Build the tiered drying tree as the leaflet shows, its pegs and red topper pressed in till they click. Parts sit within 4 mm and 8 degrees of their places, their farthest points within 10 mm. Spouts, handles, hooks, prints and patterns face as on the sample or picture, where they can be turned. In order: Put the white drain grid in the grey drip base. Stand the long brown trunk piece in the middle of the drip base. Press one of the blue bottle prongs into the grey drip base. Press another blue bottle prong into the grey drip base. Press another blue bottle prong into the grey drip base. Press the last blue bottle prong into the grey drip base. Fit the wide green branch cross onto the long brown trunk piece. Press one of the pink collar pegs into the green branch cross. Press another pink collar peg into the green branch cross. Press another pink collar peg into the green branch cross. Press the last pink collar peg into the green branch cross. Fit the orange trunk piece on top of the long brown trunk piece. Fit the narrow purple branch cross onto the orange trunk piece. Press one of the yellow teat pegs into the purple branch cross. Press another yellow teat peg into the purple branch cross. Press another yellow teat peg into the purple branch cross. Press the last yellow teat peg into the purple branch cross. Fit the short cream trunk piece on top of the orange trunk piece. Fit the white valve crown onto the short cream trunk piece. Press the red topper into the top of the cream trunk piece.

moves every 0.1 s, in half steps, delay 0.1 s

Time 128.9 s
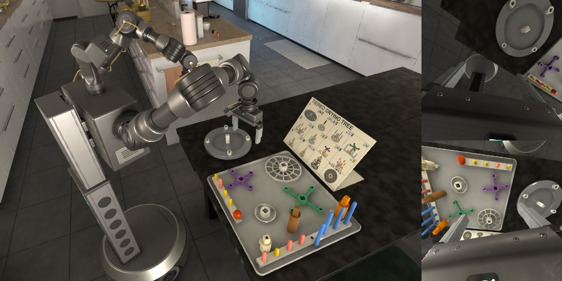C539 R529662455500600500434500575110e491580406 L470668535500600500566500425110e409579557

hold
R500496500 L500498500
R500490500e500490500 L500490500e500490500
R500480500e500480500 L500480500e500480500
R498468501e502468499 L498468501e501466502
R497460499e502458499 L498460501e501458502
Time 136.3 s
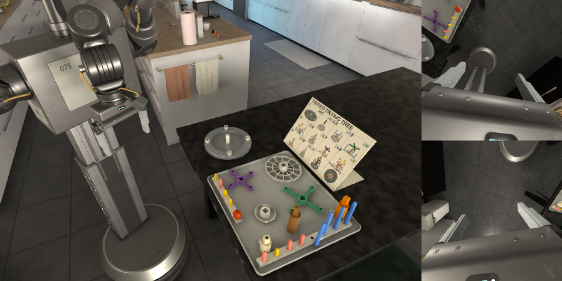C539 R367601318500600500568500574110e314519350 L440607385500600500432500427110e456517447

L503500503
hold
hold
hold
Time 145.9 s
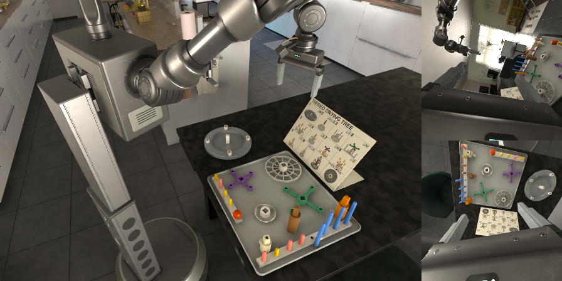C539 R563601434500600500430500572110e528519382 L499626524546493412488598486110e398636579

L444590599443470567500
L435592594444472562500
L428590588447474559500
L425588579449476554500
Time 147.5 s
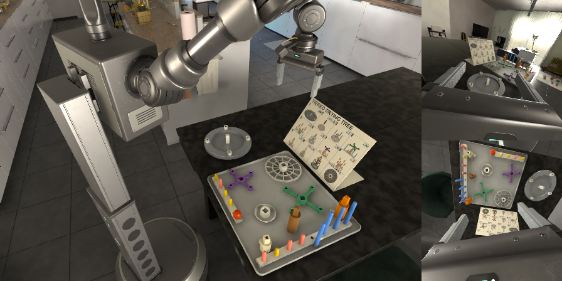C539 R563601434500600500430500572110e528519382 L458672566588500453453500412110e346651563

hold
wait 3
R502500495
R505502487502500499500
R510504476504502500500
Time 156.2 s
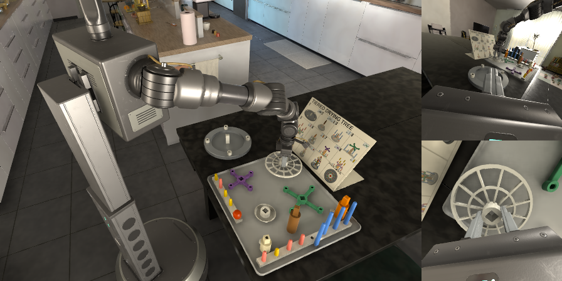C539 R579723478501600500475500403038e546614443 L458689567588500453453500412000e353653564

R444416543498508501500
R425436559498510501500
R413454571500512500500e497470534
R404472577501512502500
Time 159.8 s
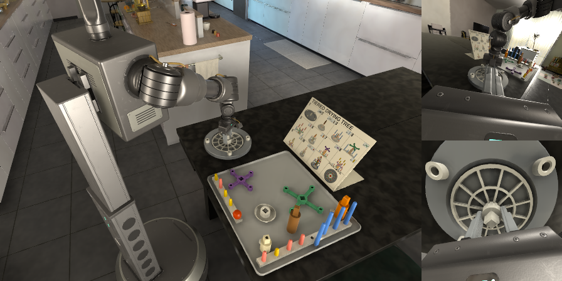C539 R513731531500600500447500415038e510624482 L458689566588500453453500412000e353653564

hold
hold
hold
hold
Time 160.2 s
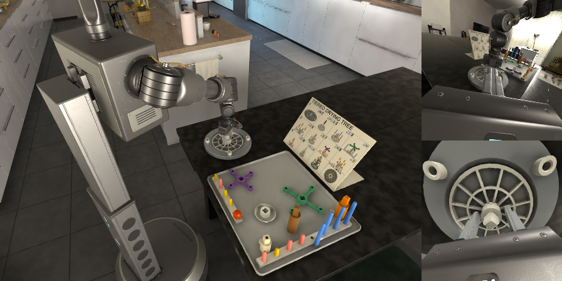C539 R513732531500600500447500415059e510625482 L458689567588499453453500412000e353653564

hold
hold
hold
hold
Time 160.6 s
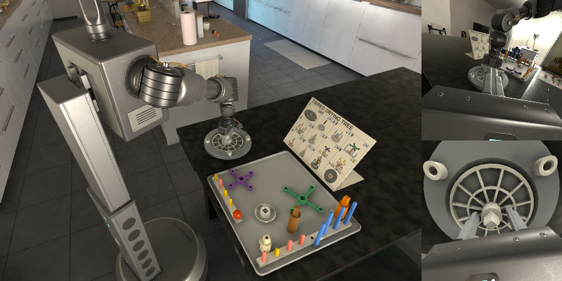C539 R513731531500600500447500415059e510625482 L458689566588500453453500412000e353653564

hold
R501478497
R502454495
R511424485
R518414471500500500485e585436465
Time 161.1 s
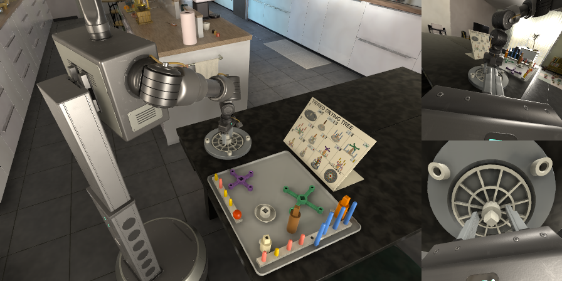C539 R514726531500600500447500415059e517620480 L458689567588499453453500412000e353653564

R533410449
R542418430
R553432415499498503500
R558446406
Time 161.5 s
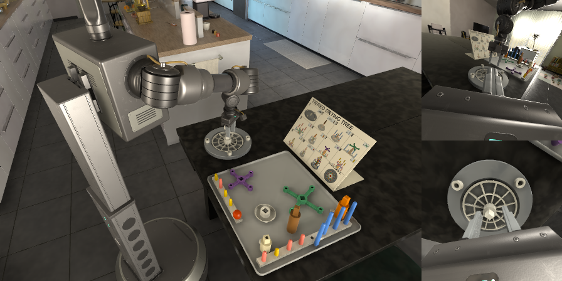C539 R519712523501600500447501415044e531611472 L458689567588499453453500412000e353654564

R562460400
R562468400e564468404
R561476397500498500500e557468403
R563478396
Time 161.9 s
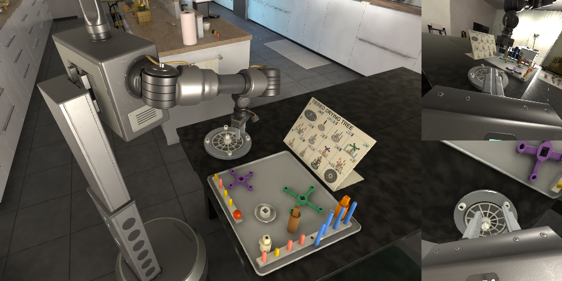C539 R531703503500600500448500415044e548602449 L458689567588500453453500412000e353653564

R560482395
R560480395
R555482393498498501500
R552482392
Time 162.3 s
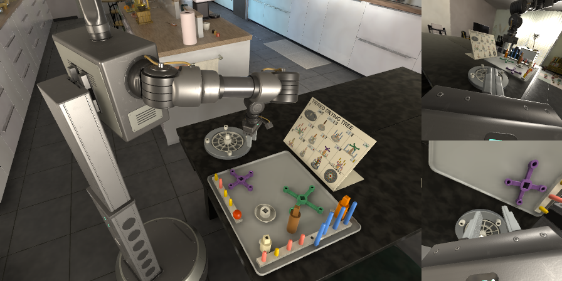C539 R543699483500600501448501414044e555598429 L458689567588500453453500412000e353654564

R549482389
R547480389e510472388
R546480386e503470388
R542480387500498500500
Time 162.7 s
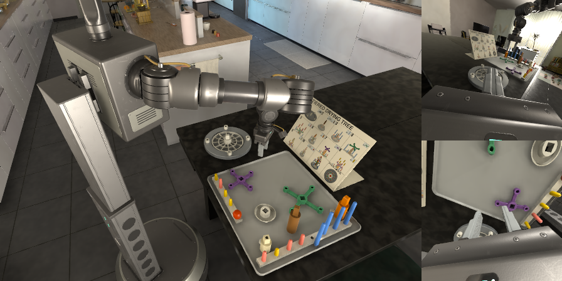C539 R552695462500600500449500414044e557593408 L458689567588500453453500412000e353653564

R538482384
R536480383
R531482383
R529480382500498500500
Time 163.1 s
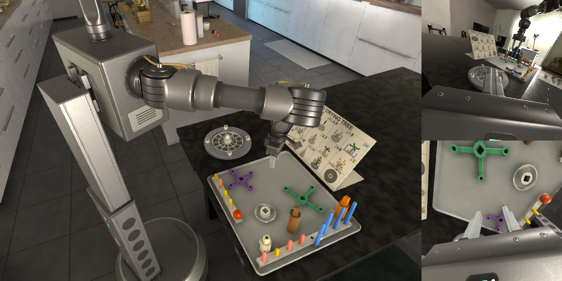C539 R558692443500600501450500413044e555590391 L458689567588499453453500412000e353653564

R529482382
R529482382
R527484383
R526486385497498499500
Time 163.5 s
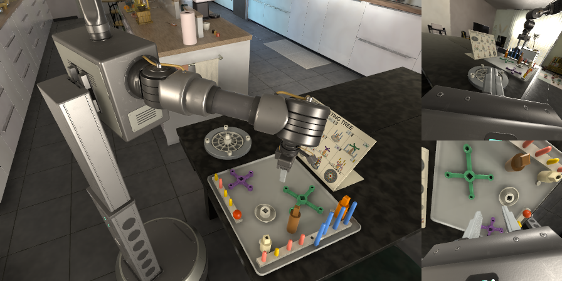C539 R564689421500600501451500413044e548587371 L458689566588499453453500412000e353653564

R526496390
R525506399
R517522426500500500500
R508530458
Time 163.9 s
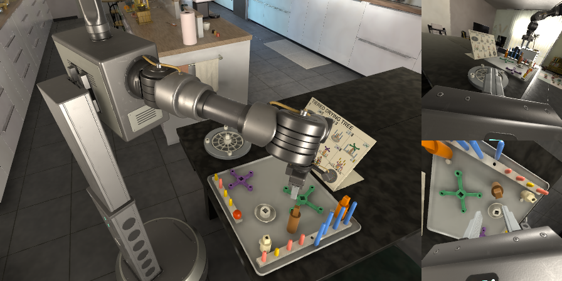C539 R569687400500600500452500412044e540586357 L458689566588499453453500412000e353653564

R504524483
hold
R501502502
hold
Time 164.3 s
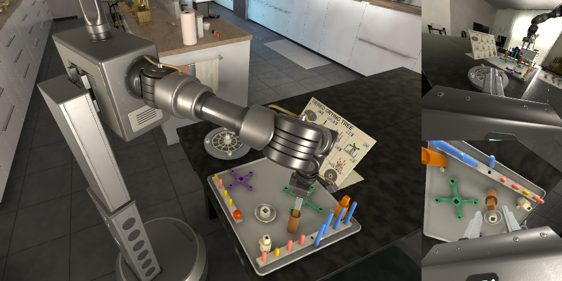C539 R570692394500600500452500412044e539586355 L458689566588500453453500412000e353653564

hold
R498522501500498500500
R499544503500494500500
R499564503e522516532
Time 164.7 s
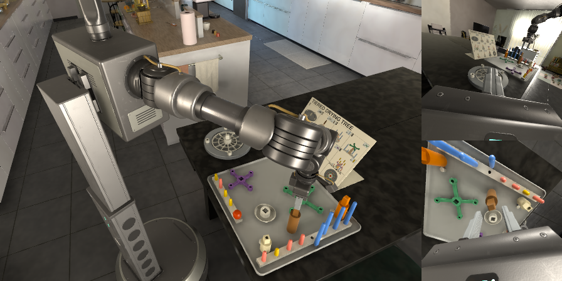C539 R570692394500600500452500412044e539587356 L458689566588500453453500412000e353653564

R501566502e520518533
R501556502e516516528
R497542499e510514520
R498522501
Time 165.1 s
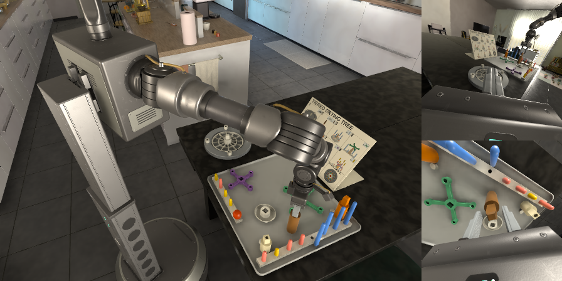C539 R570705394500600500454500411044e543590362 L458689567588500453453500412000e353653564

hold
hold
R500498500500500500460
R500498500500500500460
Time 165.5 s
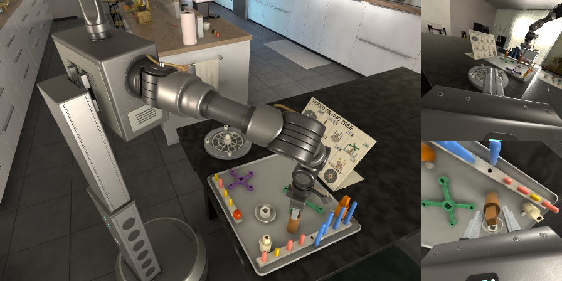C539 R569707395500600500454500411044e544591363 L458689567588500453453500412000e353653564

R500500500500500500460
R499500498500500500472
hold
hold
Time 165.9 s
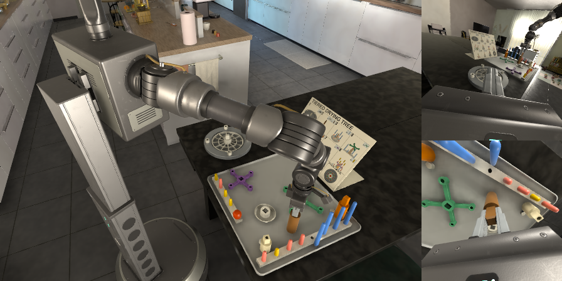C539 R570707394500600500454500411018e543591363 L458689567588500453453500412000e353653564

R500500500
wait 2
R500478500
R499454503
R496430510500498500500
R490422522500496500500
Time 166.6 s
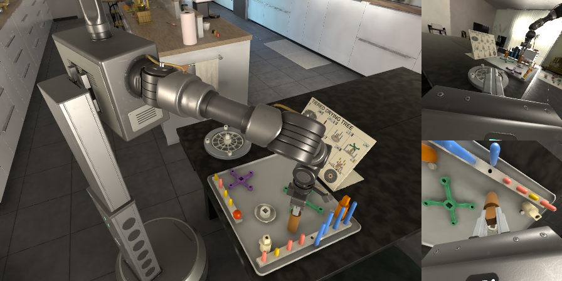C539 R570702395500600500454500411018e542588360 L458689567588500453453500412000e353653564

R483422542500494500500
R475428560500494500500
R467438581500492500500
R462448596500490500500
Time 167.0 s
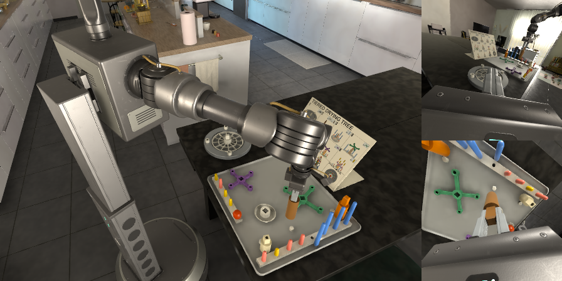C539 R567689401500600500457500410018e541586358 L458689566588499453453500412000e353653564

R456460607500488500500
R455468610500488500500e544488575
R453476611501488502500
R454482612501488502500
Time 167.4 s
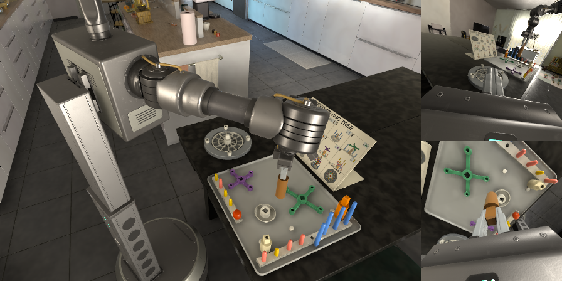C539 R559681420501600500463500407018e547584368 L458689566588500453453500412000e353653564

R452488613501488502500
R452492613500488500500
R452494613500488500500
R453498615500488500500e524502624
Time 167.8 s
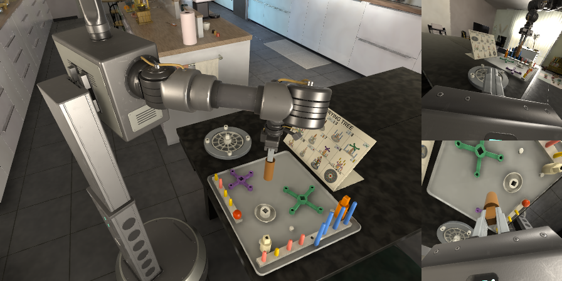C539 R550678441500600500470500404018e554584387 L458689566588500453453500412000e353653564

R452500613500488500500e516502626
R453500615500488500500e508498629
R452502613500488500500
R454502612500488500500
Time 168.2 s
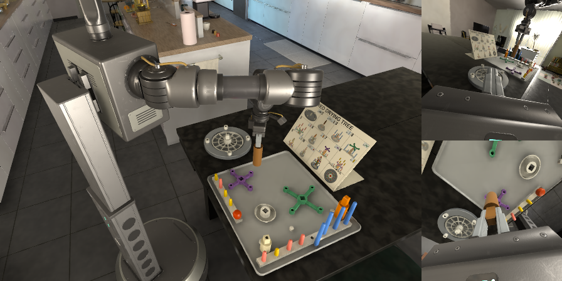C539 R541678463500600500478500402018e558584411 L458689567588500453453500412000e353654564

R453504611501488502500
R454504612503488501500
R452504613502488499500
R452502613502488499500e461502620
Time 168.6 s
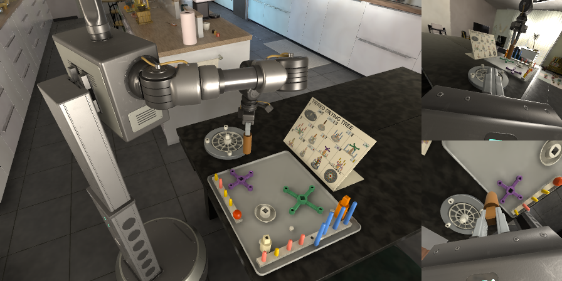C539 R532679487500600500487500401018e554586440 L458689567588500453453500412000e353654564

R451502611500488500500
R452502613500488500500
R452504613500488500500
R453508611502488499500
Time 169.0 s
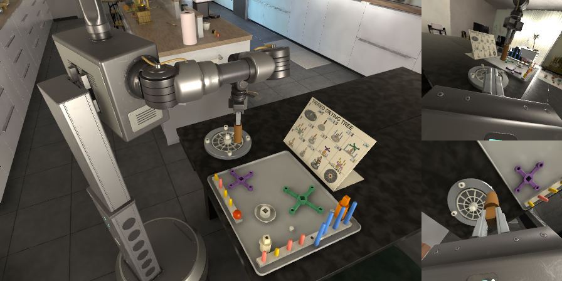C539 R523680508500600499495499400018e544587461 L458689567588500453453500412000e353654564

R457516605502488499500
R460526597502488499500
R471536571
R484538539500496500500
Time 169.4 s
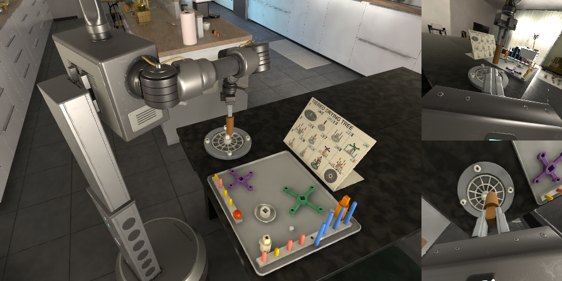C539 R515683526500600500502500400018e535589474 L458689567588500453453500412000e353654564

R495526513
R501512502
R501502497
hold
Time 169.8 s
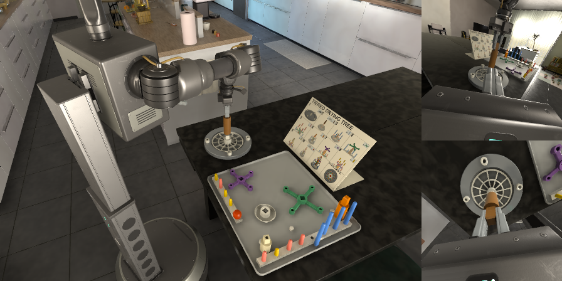C539 R513688531500600500503500400018e529593479 L458689567588500453453500412000e353654564

hold
hold
R500508500
R502516499
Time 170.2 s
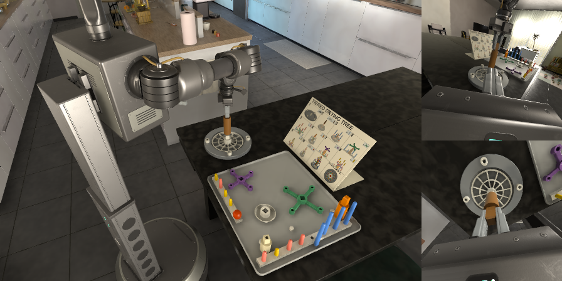C539 R513688531500600500503500400018e530593479 L458689567588499453453500412000e353654564

R501522497
R502522499
R500524500
R500526500
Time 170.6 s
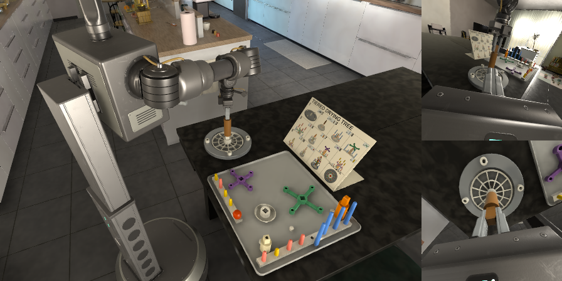C539 R513692531500600500503500400018e529597479 L458689567588500453453500412000e353654564

R500532500
R499542498
R500538500
hold
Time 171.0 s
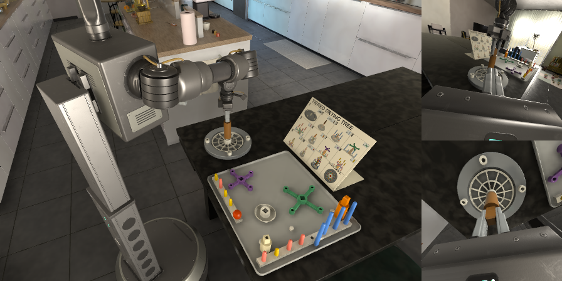C539 R513697531500600500503500400018e527599480 L458689566588499453453501412000e353654564

R500508500
R500504500
R500502500e502494499
hold
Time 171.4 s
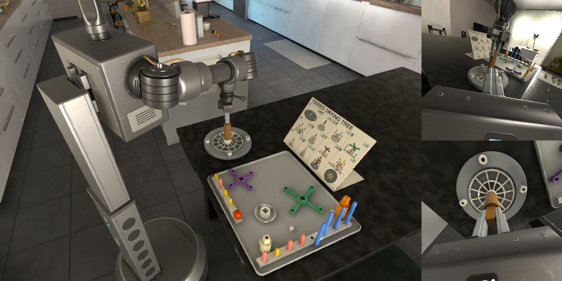C539 R513698531500600500503500400018e527600480 L458689566588499453453500412000e353654564

hold
hold
R500502500500500500526
hold
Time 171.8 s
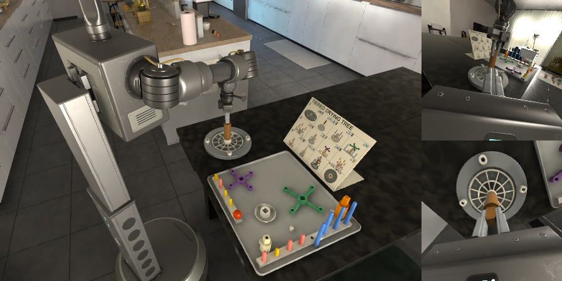C539 R513698531500600500503500400018e527599480 L458689566588499453453500412000e353654564

hold
hold
hold
hold
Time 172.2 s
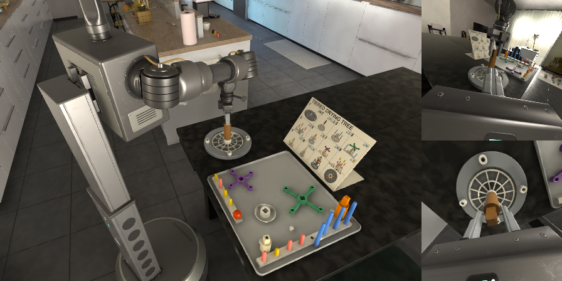C539 R513698531500600500503500400044e527599480 L458689567588500453453500412000e353654564

hold
L500500500
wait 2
R501476497
R501450497
R505416491
R510398483502498499494e534428482
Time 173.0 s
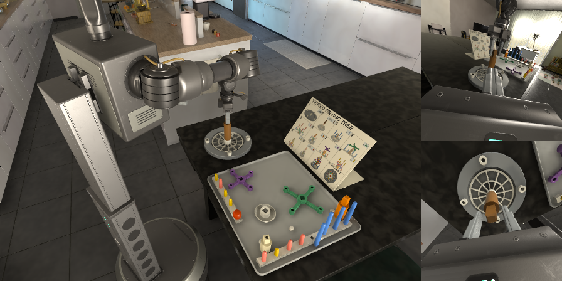C539 R513694531500600500503500400044e528597479 L458689567588499453453500412000e353654564

R516392472501498497500e536406472
R524400460e537408463
R530416448499500498500e534412458
R537428439499498498500e538418445
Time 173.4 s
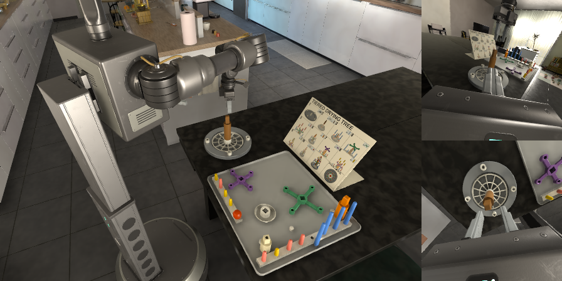C539 R516675526501600501504501400038e535581474 L458689567588499453453500412000e353653564

R546440424498498496500
R554450410498498496500
R558464400498498496500
R562476394500498496500
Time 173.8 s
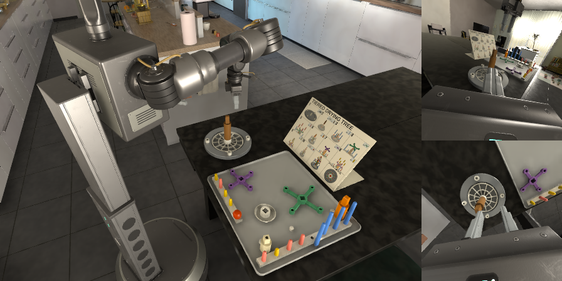C539 R525662511504600500506500400038e546567457 L458689567588499453453500412000e353654564

R565490391500498494500
R565498391500498494500e540488392
R565506391500496494500e533492391
R564510393
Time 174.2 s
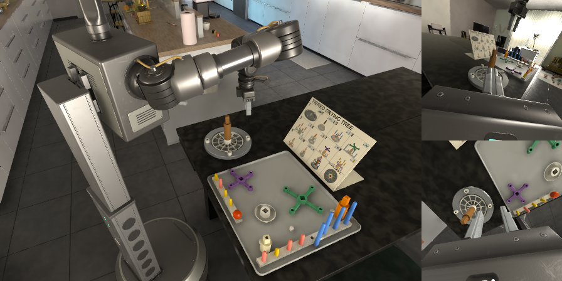C539 R538660490508600501507500400038e553565437 L458689567588500453453500412000e353653564

R565518391500498496500
R566520392500498494500
R566526392500498494500
R564528393500496494500
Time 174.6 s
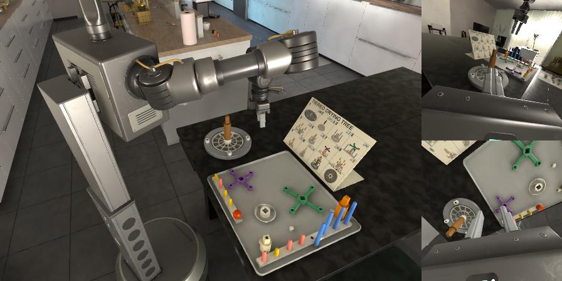C539 R548663473510599501509501400038e556567420 L458689567588500453453500412000e353654564

R562530394500498494500
R561532392500498494500
R562532394500498494500
R563532396501498493500
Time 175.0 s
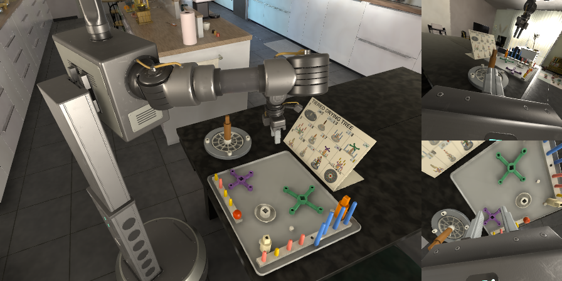C539 R560668452514599501510500401038e556572398 L458689567588500453453500412000e353654564

R563532396501498493500
R564532393501498493500
R564532393500496494500
R562532394500496494500
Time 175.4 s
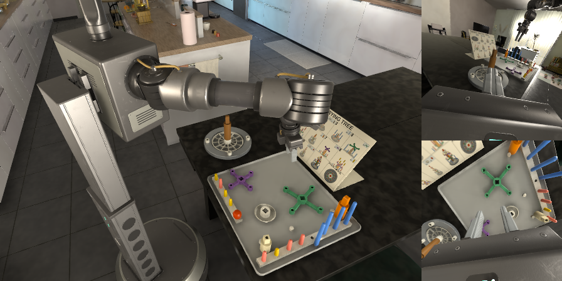C539 R572675432518598502512500401038e551578378 L458689567588500453453500412000e353654564

R562532394
R563530396502498495500
R563530396501498493500
R563530396501498493500
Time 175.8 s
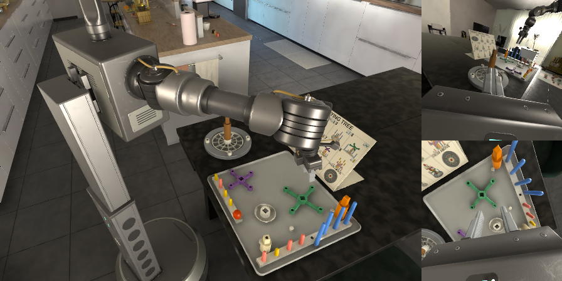C539 R585681410521598503514500401038e543583361 L458689567588500453453500412000e353654564

R560534399500498494500
R558536404500498494500
R542536430500498496500
R526534454
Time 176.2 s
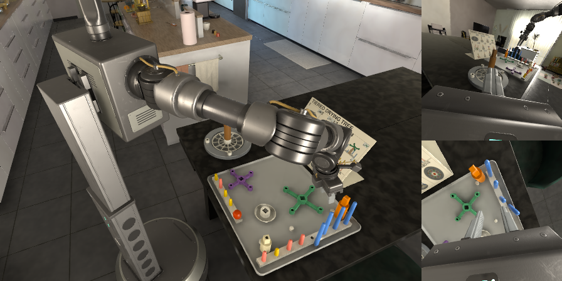C539 R596688391525597504516500401038e540585357 L458689567588500453453500412000e353654564

R511522480
R504510494499500498500
hold
hold
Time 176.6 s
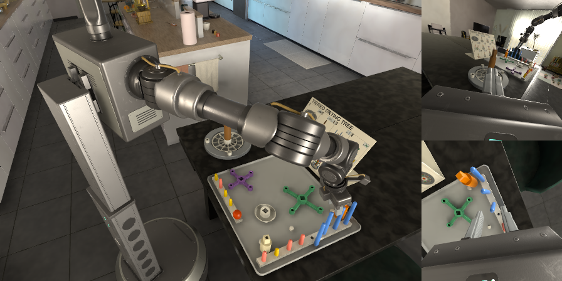C539 R599692387525597504516500401038e540586358 L458689567588500453453500412000e353654564

hold
R500522500
R498544501
R498564501
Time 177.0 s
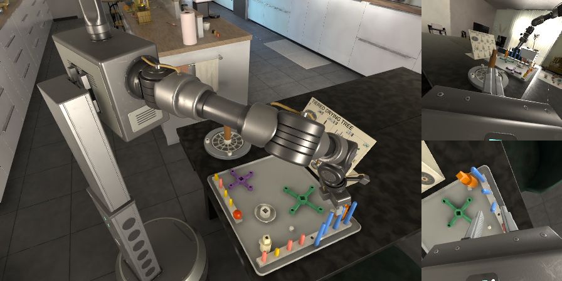C539 R599693387526597504516500401038e541586358 L458689567588500453453500412000e353654564

R498566501
R500556500e509534522
R500540500e504526514
R497522499502500499500
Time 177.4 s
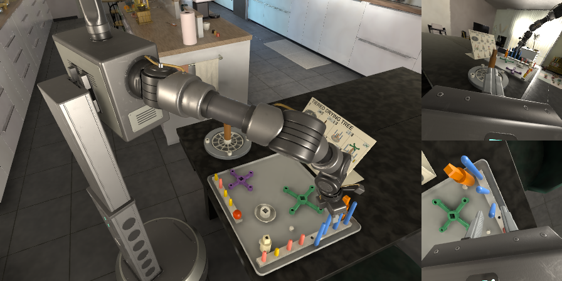C539 R599705388526597504516500401038e544593364 L458689567588500453453500412000e353653564

hold
hold
R500498500500500500462
hold
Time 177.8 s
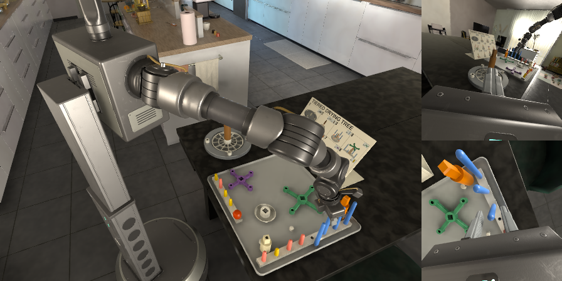C539 R599707387526596505516501401038e544593364 L458689567588500453453500412000e353654564

hold
hold
hold
hold
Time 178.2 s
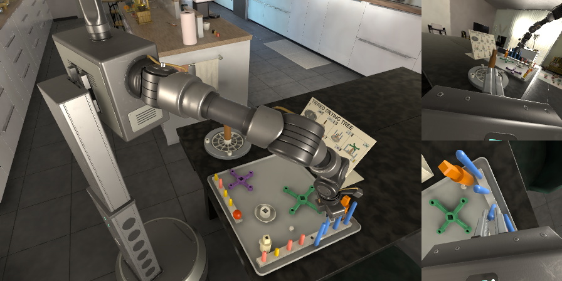C539 R599707387526596505516500401012e544593364 L458689567588500453453500412000e353654564

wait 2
R500476500
R499450503
R495426513500498500500
R485418526
